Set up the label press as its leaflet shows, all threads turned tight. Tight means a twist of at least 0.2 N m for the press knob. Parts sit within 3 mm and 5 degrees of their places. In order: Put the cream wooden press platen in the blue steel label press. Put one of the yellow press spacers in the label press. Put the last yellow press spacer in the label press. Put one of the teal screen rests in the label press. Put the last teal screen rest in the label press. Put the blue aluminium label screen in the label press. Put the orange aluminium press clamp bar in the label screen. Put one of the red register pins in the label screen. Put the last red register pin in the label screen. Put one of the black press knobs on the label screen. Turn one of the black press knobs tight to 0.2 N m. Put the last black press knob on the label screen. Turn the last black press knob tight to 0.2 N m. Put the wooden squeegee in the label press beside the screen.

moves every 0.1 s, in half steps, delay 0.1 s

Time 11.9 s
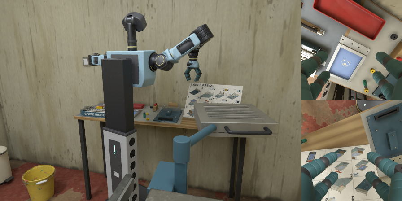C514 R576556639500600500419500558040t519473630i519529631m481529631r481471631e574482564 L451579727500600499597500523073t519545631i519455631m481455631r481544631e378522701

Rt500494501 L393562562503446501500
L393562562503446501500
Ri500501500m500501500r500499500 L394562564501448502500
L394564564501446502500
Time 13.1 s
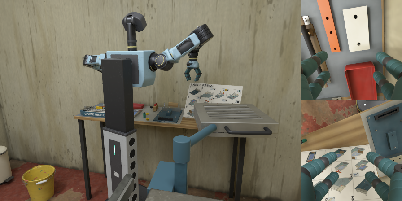C514 R576556639500600500419500558045t519469631i519530631m481530631r481470631e574482564 L396614760500600499538501593074t519545631i519455631m481455631r481545631e374525696

L473566518e531520530
L494544506
L501522502
hold
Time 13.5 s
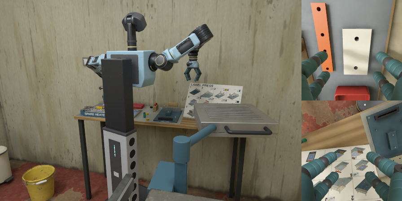C514 R576556639500600500419500558045t519469631i519530631m481530631r481470631e574482564 L391624763500600500529500596074t519545631i519455631m481455631r481545631e377528699

hold
hold
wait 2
L502498496
R501500495 L502496496
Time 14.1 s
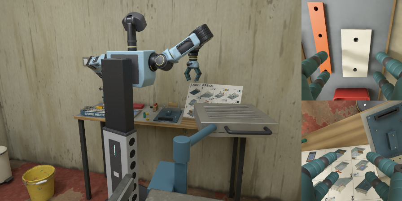C514 R576556639500600500419500558045t519469631i519530631m481530631r481470631e574482564 L391625763500600500529500596074t519545631i519455631m481455631r481545631e378528700

R503500494 L501496495
hold
R502500496
hold
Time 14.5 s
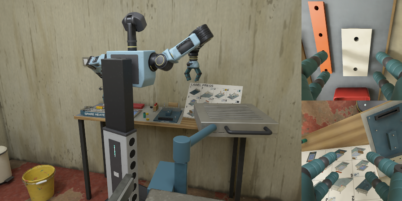C514 R577556639500600500419500558045t519469631i519530631m481530631r481470631e574482564 L391624763500600500529500596074t519545631i519455631m481455631r481545631e378528700

hold
L501514506
L503530512
L504544514
L503548510
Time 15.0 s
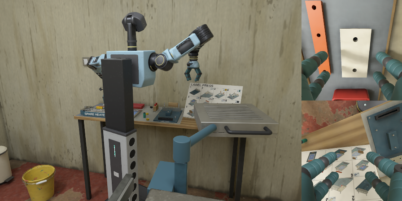C514 R577556639500600500419500558045t519469631i519530631m481530631r481470631e574482564 L391626764500600500529500596074t519545631i519455631m481455631r481545631e379529701

L502546503
L500542500
L498528497
hold
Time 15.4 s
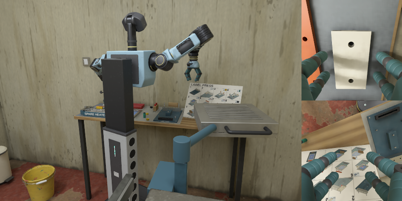C514 R577556639500600500419500558045t519469631i519530631m481530631r481470631e574482564 L392635766500600500529500596074t519545631i519455631m481455631r481545631e385534705

hold
R499500498
hold
hold
L501500497t500488500i500513500m500513500r500488500
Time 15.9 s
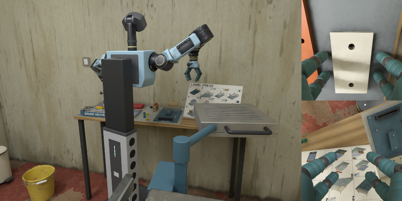C514 R577556639500600500419500558045t519469631i519530631m481530631r481470631e574482564 L391636765500600500529500596073t519545631i519455631m481455631r481545631e385534705

L501496497
Lt500488500i500513500m500513500r500488500
Lt500495500i500505500m500505500r500495500
Lt500492499i500512499m500512499r500488499
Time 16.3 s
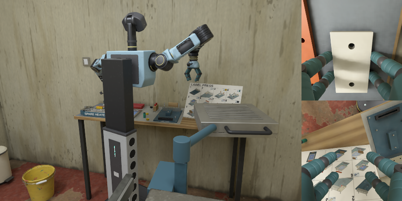C514 R577556639500600500419500558045t519469631i519530631m481530631r481470631e574482564 L392636765500600500529500596055t519535631i519464631m481464631r481536631e385534704

Lt500475493i500538488m500538488r500462488
Lt500460483i500557468m500556468r500444469
Lt500457479i500560460m500559460r500441461
Lt500460482i500558464m500558464r500444465
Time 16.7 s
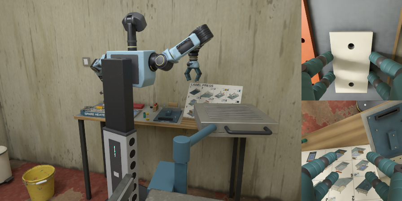C514 R577556639500600500419500558045t519469631i519530631m481530631r481470631e574482564 L391636765500600500529500596051t519532630i519466631m481466631r481533631e385534704

L501494497t500463484i500556468m500555468r500447469
L501472497t500465486i500554471m500553471r500449472
L508448493500502500500t500466487i500552473m500552473r500450474
L533438476500510500500t500467487i500551474m500551474r500451475
L567440456500520500500t500467488i500551475m500550475r500452476
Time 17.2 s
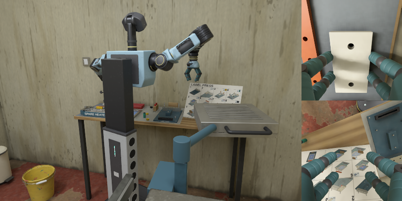C514 R577556639500600500419500558045t519469631i519530631m481530631r481470631e574482564 L392631765500600500530500595051t519532630i519465631m481466631r481533631e381530702

L595456440500528500500t500468488i500550475
L610470431500534500500
L616480425500536500500
L620484423499536498500
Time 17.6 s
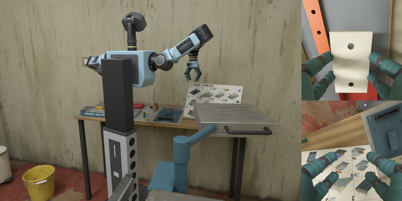C514 R577556639500600500419500558045t519469631i519530631m481530631r481470631e574482564 L407624756499600501545500590051t519532630i519465631m481466631r481533631e377527699

L620486423499536498500
L620488423497538499500
L620488423497538499500e529502527
L620486423499538498500
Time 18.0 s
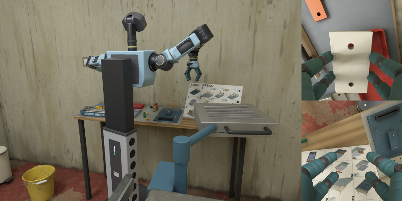C514 R577556639500600500419500558045t519469631i519530631m481530631r481470631e574482564 L424622745500600501560500580051t519532630i519465631m481466631r481533631e377527700

L620486423499536498500
L620486423499536498500
L620486423500536500500
L618486424500538500500
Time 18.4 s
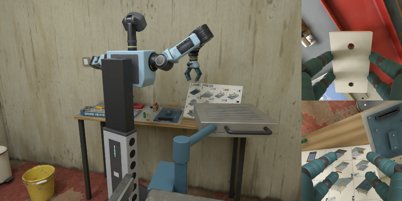C514 R577556639500600500419500558045t519469631i519530631m481530631r481470631e574482564 L444620733500600500576500565051t519532630i519465631m481466631r481533631e384528705

L618488424500538500500
L618486424499536498500e586510540
L618486424499536498500
L616486425499536498500
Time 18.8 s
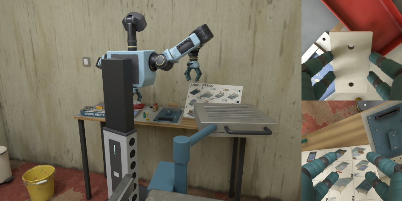C514 R577556639500600500419500558045t519469631i519530631m481530631r481470631e574482564 L467618720500600501589500546051t519532630i519465631m481466631r481533631e400531713

L618486424499538498500
L618486424499536498500
L618486424499536498500t500468489r500453477
L615488424500536500500
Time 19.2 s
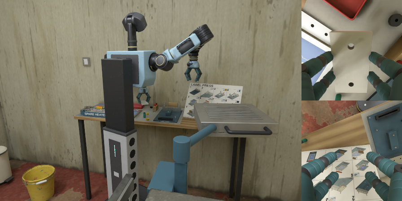C514 R577556639500600500419500558045t519469631i519530631m481530631r481470631e574482564 L484616709500600500596500528051t519532630i519465631m481466631r481533631e413533716

L615486424500538500500e626508494
L618486424499538498500e627506484
L618486424499536498500e624504474
L616486425501536497500
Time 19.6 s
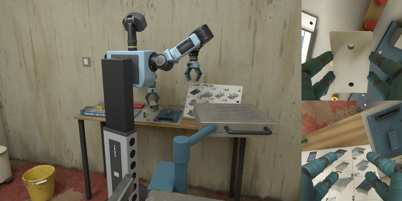C514 R577556639500600500419500558045t519469631i519530631m481530631r481470631e574482564 L504614697499600500600501507051t519532630i519465631m481466631r481533631e434535716

L616486425501536497500
L615488426501536497500
L608502430499534498500
L594520439499530498500
